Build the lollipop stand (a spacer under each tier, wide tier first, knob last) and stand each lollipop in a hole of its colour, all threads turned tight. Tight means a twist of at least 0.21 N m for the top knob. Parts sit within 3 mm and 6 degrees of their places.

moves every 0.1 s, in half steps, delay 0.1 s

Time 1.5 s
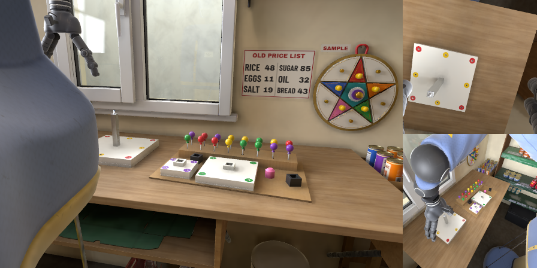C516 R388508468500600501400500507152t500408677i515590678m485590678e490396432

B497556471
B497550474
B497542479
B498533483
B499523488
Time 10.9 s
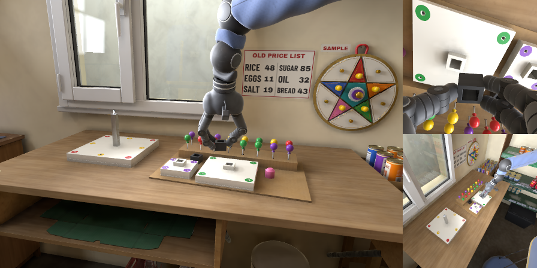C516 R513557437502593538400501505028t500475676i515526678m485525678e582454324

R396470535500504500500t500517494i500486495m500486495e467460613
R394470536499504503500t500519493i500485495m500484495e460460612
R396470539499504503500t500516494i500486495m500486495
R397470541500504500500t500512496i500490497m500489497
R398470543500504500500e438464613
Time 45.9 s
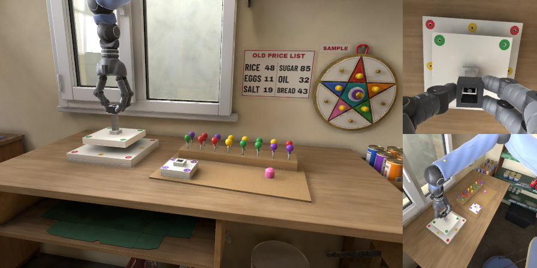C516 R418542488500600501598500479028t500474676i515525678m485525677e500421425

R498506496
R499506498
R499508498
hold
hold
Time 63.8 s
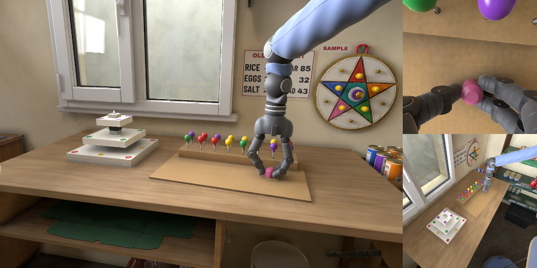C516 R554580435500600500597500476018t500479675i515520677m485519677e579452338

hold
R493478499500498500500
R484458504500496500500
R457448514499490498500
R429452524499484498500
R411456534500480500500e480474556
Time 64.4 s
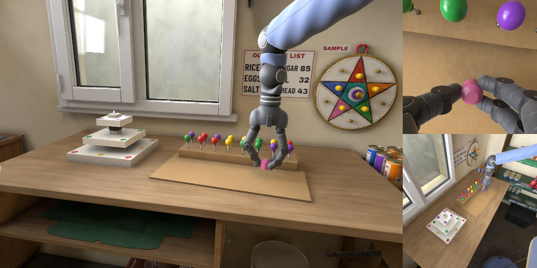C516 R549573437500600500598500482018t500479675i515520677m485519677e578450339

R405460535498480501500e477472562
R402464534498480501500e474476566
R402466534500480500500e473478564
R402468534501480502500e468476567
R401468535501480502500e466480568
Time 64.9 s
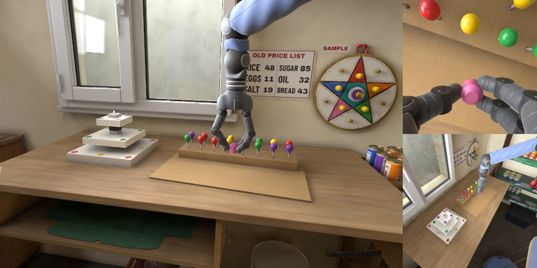C516 R524563447501600500600499500018t500479675i515520677m485519677e572442355

R402468537500480500500e464482569
R401470535500480500500e462482568
R401470535501480502500e455480569
R401468535501480502500
R402468534499480503500
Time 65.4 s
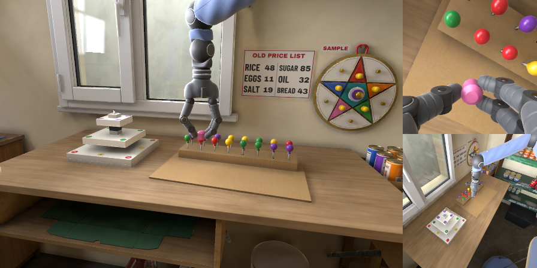C516 R498556457501600500598499519018t500479675i515520677m485519677e561436375

R402470534498480501500
R403470536500478500500e444478566
R401470535501478502500e441476563
R401468535501480502500
R401468535500480500500
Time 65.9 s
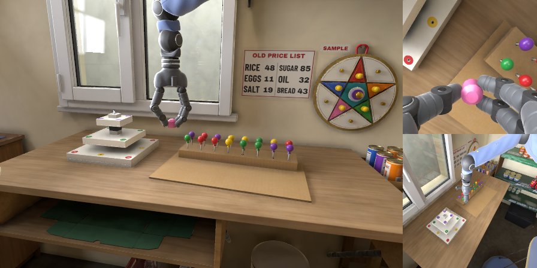C516 R472548467500600500593500538018t500479675i515520677m485519677e546429393

R402468534500480500500
R401468535501480502500e424464554
R402470534501480502500e415446550
R402470534503480501500e414456548
R401470535502480499500e422480549
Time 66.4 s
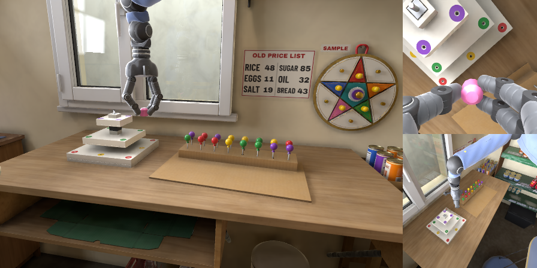C516 R446541477500600500584500554018t500479675i515520677m485519677e525419409

R401474535500480500500e422492549
R405478535501480502500e422492544
R410484532501482502500
R431494523501486502500
R455506513500490500500
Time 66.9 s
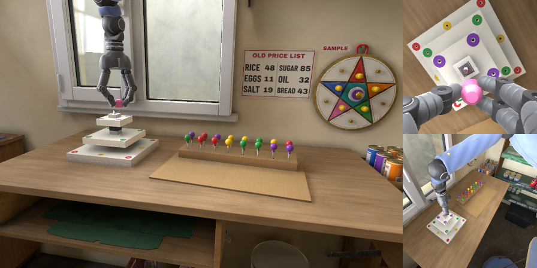C516 R421536486500600500573500568018t500479675i515519677m485519677e503414421

R480506504
hold
R499498498503500501500
hold
hold
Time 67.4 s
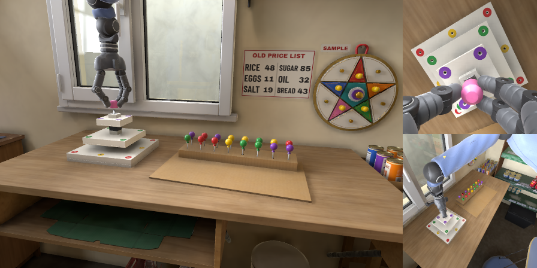C516 R418537487500600500571500571018t500479675i515520677m485519677e498415424

hold
R497500499
R499502498
R499504498
R499504498
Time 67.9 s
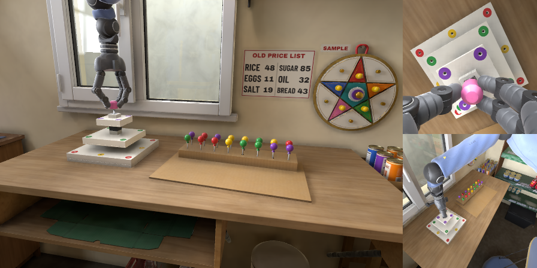C516 R418538488500600500571500571018t500479675i515520677m485519677e499415424

R499506498
R497506499
R497508499
R497508499
R499508498
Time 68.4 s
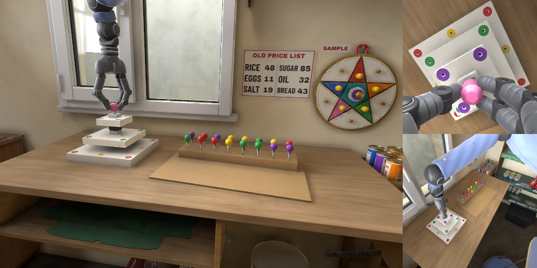C516 R418540488500600500571500571018t500479675i515519677m485519677e499417424

R499508498
R498508496
R497508499
R497498499
hold
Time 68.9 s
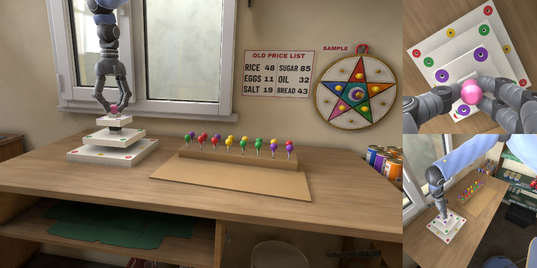C516 R418542488500600500571500571017t500479676i515519677m485519677e499418425

hold
hold
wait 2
R497498499500540500500
R497498499499582498500
R498498501499598498500
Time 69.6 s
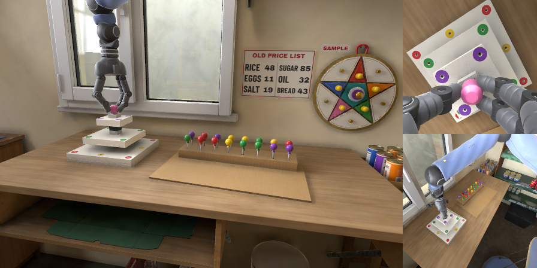C516 R418542488500600500578500562017t500479676i515519677m485519677e499419425

R498498501499600498500
R497498499500600500500e510532506
R497498499500600500500
R499498498499600498500
R499498498499598498500
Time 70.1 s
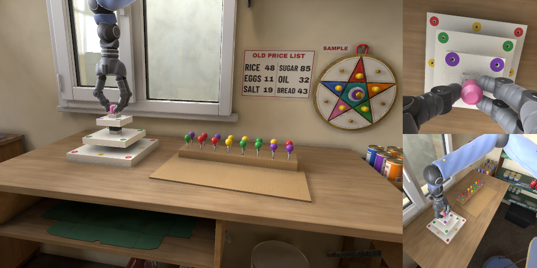C516 R418542488499600500597501476017t500479676i515519677m485519677e502427426

R499500498499598498500e505526504
R499498498499600498500
R499498498499600498500
R498500496499600498500
R500500496499598498500e505524504
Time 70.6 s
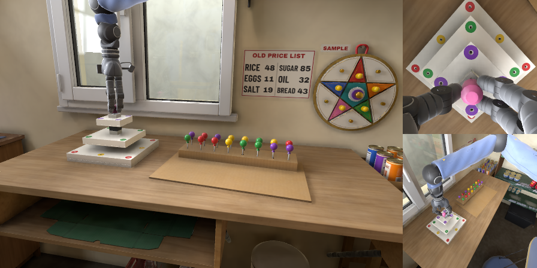C516 R418542489500600500539500408017t500479676i515519677m485519678e504434427

R498498496499594498500e496496502
R498498496499590498500e496490500
R498498496499588498500
R498498496500588500500e504520503
R497500495500588500500e499492498
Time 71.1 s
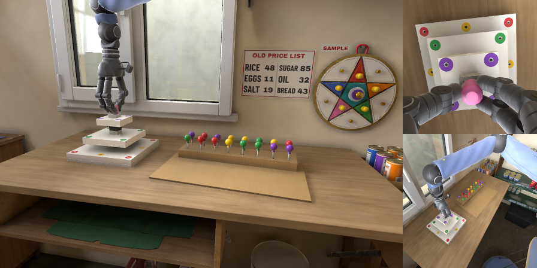C516 R419542489500600500455500411017t500479676i515519677m485519677e505436427

R497500495500590500500e496490500
R497498495497596499500
R497498495497596499500e504520503
R495500496500590500500e497492499
R495498496500588500500e497490499
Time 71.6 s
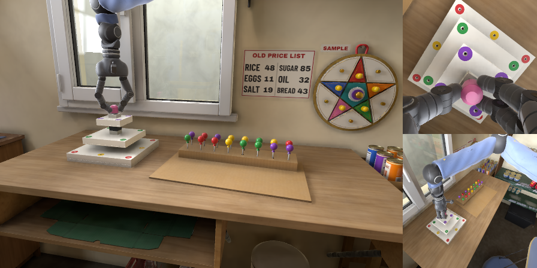C516 R419542488500600500403500475017t500479676i515519677m485519677e505436427

R495498496500592500500
R495500496500596500500e502522504
R495498496500594500500e496500502
R494498497498592501500e494490501
R495498498498592501500
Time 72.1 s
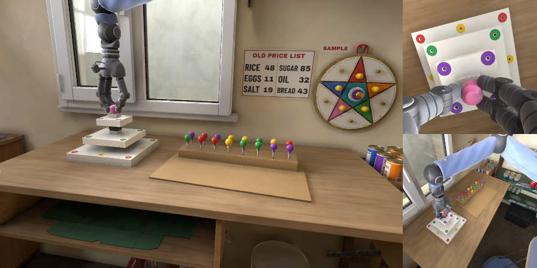C516 R419542488500600500418500557017t500479676i515519677m485519678e505435427

R495498498500594500500
R495500498500596500500e502522504
R495500498499592498500e494490501
R495498498499588498500t500517493i500488496m500487495e496490500
R495498498500562500500t500508497i500494498m500494498
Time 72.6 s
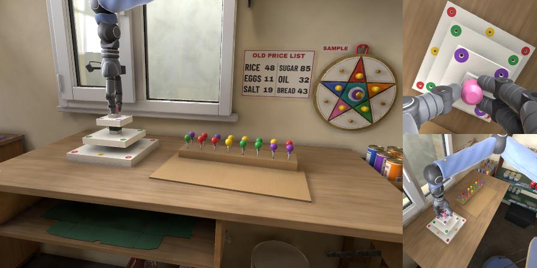C516 R419542487500600500490500599017t500479676i515519677m485519677e505436427

R497498499500526500500t500499500i500501500m500501500
Rt500498500i500502500m500501500
R497500499500500500500t500497500i500503500m500503500
Rt500497500i500503500m500503500
Ri500503500m500503500
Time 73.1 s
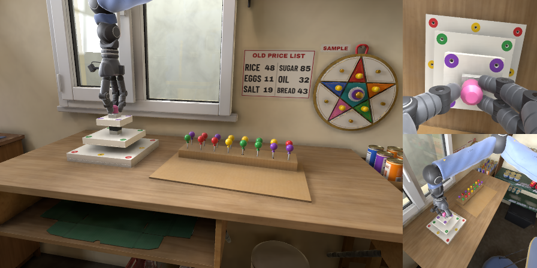C516 R418542488500600500517500598022t500476676i515521677m485521678e505436427

Rt500499500i500503500m500503500
Rt500499500m500503500
R496496497502474499500i500502500e489464497
R499496498502436499500t500499500e485442492
R499494498500414500500t500499501i500501501
